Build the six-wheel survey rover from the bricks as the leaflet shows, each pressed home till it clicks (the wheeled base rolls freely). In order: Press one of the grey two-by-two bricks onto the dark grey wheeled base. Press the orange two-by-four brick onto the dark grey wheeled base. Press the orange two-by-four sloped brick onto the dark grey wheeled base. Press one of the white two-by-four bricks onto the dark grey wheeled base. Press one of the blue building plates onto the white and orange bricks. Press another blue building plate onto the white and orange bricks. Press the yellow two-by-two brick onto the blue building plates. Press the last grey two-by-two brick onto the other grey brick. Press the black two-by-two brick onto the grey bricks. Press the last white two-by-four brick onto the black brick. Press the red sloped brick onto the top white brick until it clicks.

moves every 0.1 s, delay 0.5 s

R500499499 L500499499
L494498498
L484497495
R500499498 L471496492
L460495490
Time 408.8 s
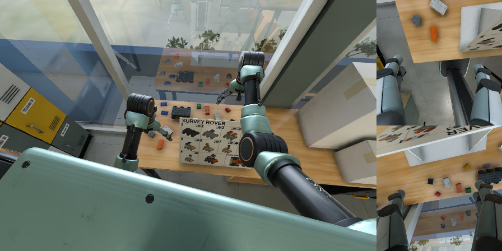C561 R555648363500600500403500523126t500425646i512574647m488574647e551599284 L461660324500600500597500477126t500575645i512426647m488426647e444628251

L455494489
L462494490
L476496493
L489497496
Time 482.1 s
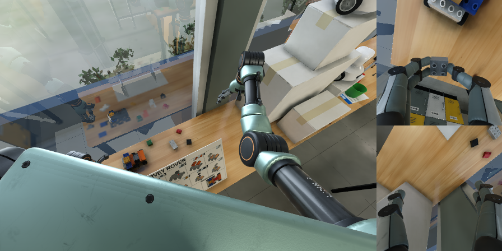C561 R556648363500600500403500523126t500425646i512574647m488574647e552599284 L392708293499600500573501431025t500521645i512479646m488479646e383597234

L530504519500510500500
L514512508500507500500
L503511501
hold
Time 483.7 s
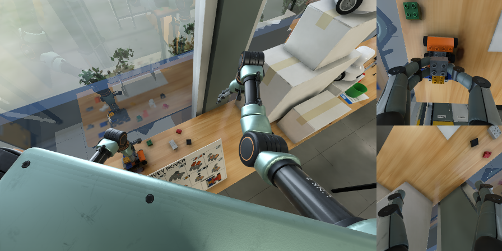C561 R556648363500600500403500523126t500425646i512574647m488574647e551599284 L423705316499600502544502410025t500521645i512479646m488479646e408619241

L500512498
L500512498
L501510500
L501509499501500501500
L501506499
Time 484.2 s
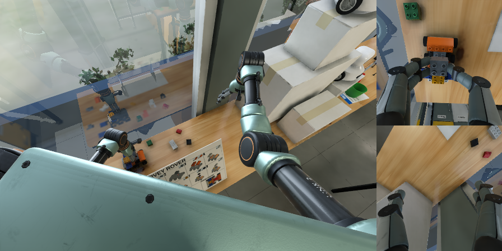C561 R556648363500600500403500523126t500425646i512574647m488574647e552599284 L424705316499600502544502410025t500521645i512479646m488479646e408619241

L500504499
L500502499
L500503499
L501504499
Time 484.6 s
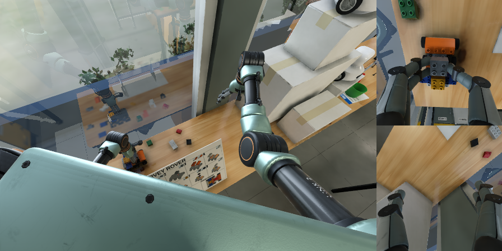C561 R556648363500600500403500523126t500425646i512574647m488574647e552599284 L423710316499600503544503410025t500521645i512479646m488479646e411621242

L501506499
L500507499
L500509498
L500508498
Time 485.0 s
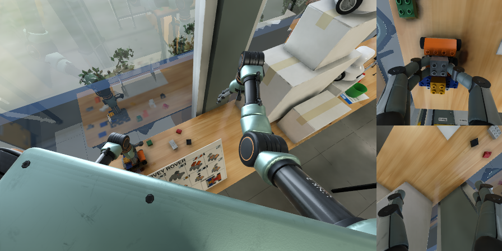C561 R556648363500600500403500523126t500425646i512574647m488574647e551599284 L423713316498600503544504410025t500521645i512479646m488479646e412621242

L499508498
Lt500473488i500522492m500521493
hold
hold
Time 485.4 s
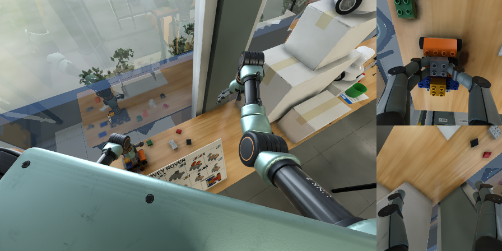C561 R555648363500600500403500523126t500425646i512574647m488574647e551599284 L423714316498600504543504410025t500521645i512479646m488479646e413622243

hold
L498504497
L498502497t500479492i500517495m500516495
L498500498t500493498i500506499m500506499
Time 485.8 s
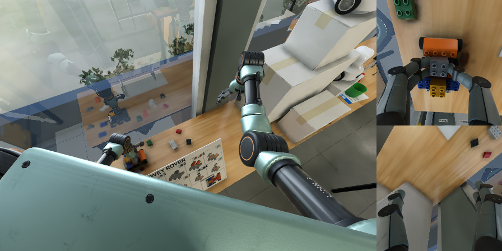C561 R555648364500600500403500523126t500425646i512574647m488574647e551599285 L423715317498600504543504410025t500521644i512479646m488479646e413622244

L499498498t500501500i500499500m500499500
Lt500502500i500498500m500498500
L500497498t500503500i500497500m500497500
L501490498t500503500i500496500m500496500
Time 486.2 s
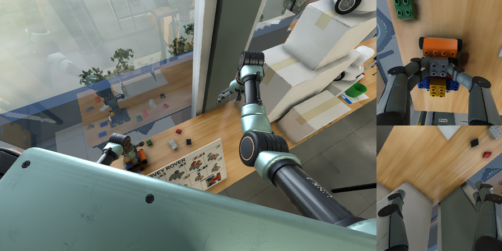C561 R555648363500600500403500523126t500425646i512574647m488574647e551599285 L423714317498600504543504410025t500521644i512479646m488479646e413622243

L503483498t500506500i500494500m500494500
L513476496499500499500
L523475494498500499500t500504501
L525481494498500499500t500502501
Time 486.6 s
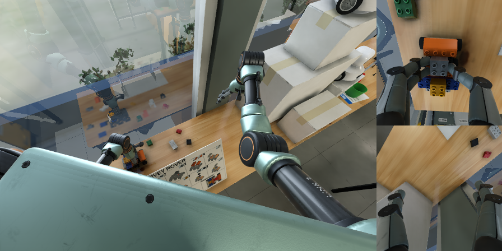C561 R556648363500600500403500523126t500425646i512574647m488574647e552599284 L423714316498600503544504410030t500524645i512476647m488476646e413622242

L520490495498500499500
L510496496t500501500
L504498499
hold
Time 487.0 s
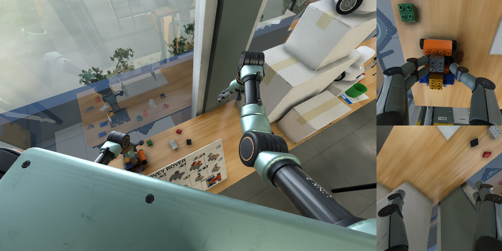C561 R556648363500600500403500523126t500425646i512574647m488574647e552599284 L427707315499600503544503410041t500529645i512471647m488471646e411621240

hold
hold
B501500499
B509500489
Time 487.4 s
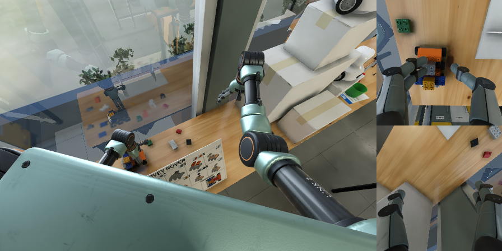C561 R555648363500600500403500523126t500425646i512574647m488574647e551599284 L433703313500600501544501410043t500530646i512470647m488470646e415622239

B522499472
B534498456
B540498448
L504501504 B536498454
B526499467
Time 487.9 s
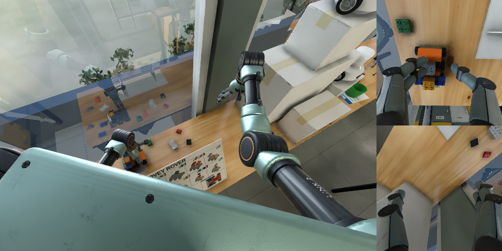C561 R556648363500600500403500523126t500425646i512574647m488574647e552599284 L433703313500600500544500410044t500531645i512470647m488470646e415622239

hold
hold
hold
hold
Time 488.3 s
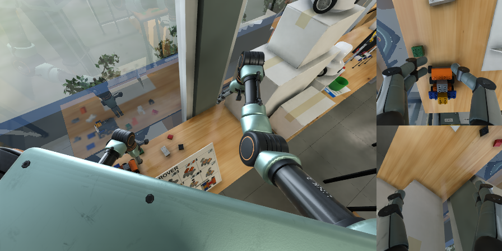C561 R556647364500600500403500523126t500425646i512574647m488574647e555599287 L434703315500600501543501410044t500531645i512470647m488470646e417622245

hold
hold
hold
hold
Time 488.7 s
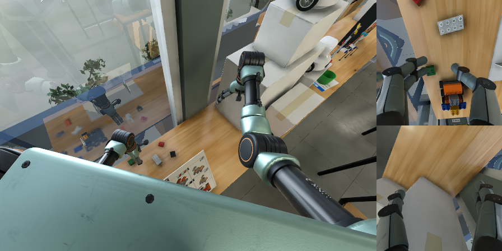C561 R555648362500600499403500523126t500425646i512574647m488574647e550599282 L432703312500600500544500410044t500531645i512470647m488470646e413622236

hold
hold
L510501502t500502500i500498500m500498500
L523505507
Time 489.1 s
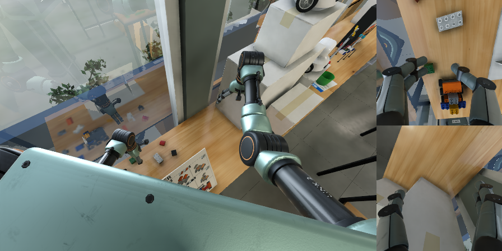C561 R556648364500600500403500523126t500425646i512574647m488574647e552598285 L434703314500600500543500410044t500531645i512470647m488470646e416622240

L541509512500502500500
L553512515500504500500
L561513516500507500500
L561513516500509501500
